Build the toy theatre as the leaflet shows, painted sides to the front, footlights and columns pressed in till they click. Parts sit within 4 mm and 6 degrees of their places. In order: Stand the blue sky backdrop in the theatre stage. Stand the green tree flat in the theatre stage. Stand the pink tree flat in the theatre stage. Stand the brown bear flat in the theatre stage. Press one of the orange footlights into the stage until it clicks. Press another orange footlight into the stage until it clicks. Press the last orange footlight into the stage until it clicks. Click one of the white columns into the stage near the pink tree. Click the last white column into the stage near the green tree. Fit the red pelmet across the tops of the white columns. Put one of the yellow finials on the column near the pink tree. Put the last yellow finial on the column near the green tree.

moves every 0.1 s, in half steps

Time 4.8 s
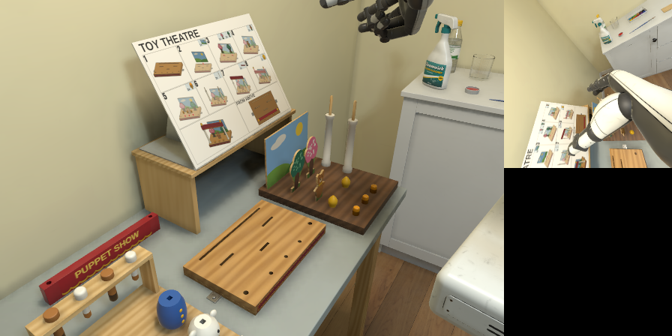C530 R544535470425541552565536567136t521484675i534648677m509649678r486556600l470554589e626472330

R497502500500498497500t500507502i500493501m500493500
R493506502500494494500t500511501i500488501m500488500
R483512501501488490500t500515501i500489500m500488500
R476520500502482486500i500490500m500488500
R469526499502476480500t500510500i500490500m500488500
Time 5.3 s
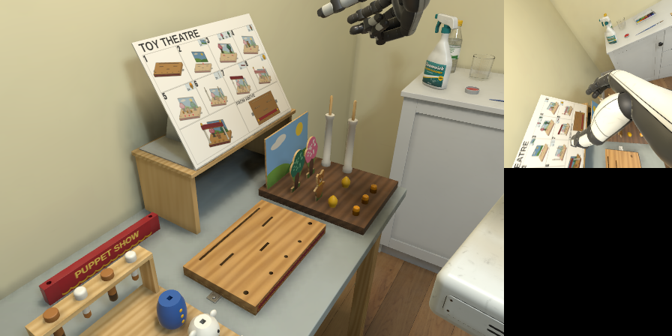C530 R541538470424546545562530573112t522500677i534633678m509635678r486557595l470556585e625471333

R466528499502474477500t500511500i500489500m500488500
R465528500505472477500t500511500i500490500m500488500
R463530499505470477500t500510500i500490500m500488500
R466530499506472478500t500510500i500489500m500488500
R469528499509472478500t500509500i500489500m500488500
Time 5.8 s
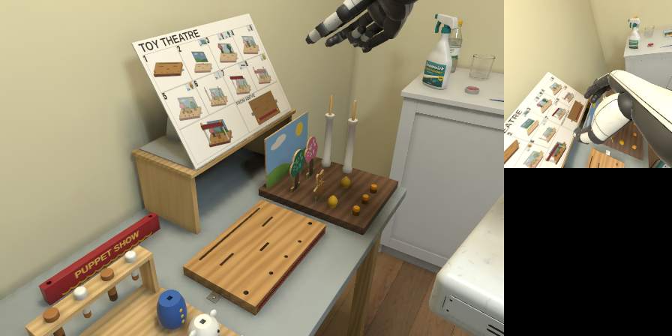C530 R531547469426561527545516588079t522515677i534616678m509615678r486557595l470556585e619468341

R470530500509472478500t500509500i500488500m500488500
R472528501509472478500t500509500i500487500m500488500
R473528503510470480500t500510500i500487500m500488500
R473528503512472481500t500510500i500486500m500488500
R478528504513472480500t500511500i500488500m500489500
